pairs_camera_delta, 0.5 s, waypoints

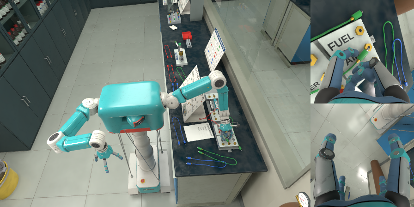R -266 318 1147, 8 66 74, 100 -8 -4, 126, tips 0 -73 123, 72 0 123, 0 72 123, -72 0 123. L 533 261 1488, 19 95 24, 27 19 -95, 0, tips 0 -16 97, 20 0 123, 0 16 71, -20 0 123. Base. Camera 2226, -8 -66 -74

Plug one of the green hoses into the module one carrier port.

R: position x=+0 y=+0 z=+0 thumb thumb_x=+0 thumb_y=+0 thumb_z=+0 | L: position x=+0 y=+7 z=+5 rotation rx=+0.0 ry=+0.3 rz=+0.0 thumb thumb_x=+0 thumb_y=-7 thumb_z=-12 index index_x=+2 index_y=+0 index_z=+0 middle middle_x=+0 middle_y=+1 middle_z=+7 ring ring_x=+0 ring_y=+0 ring_z=+0 | base forward=+0 left=+0 turn_left=+0.0
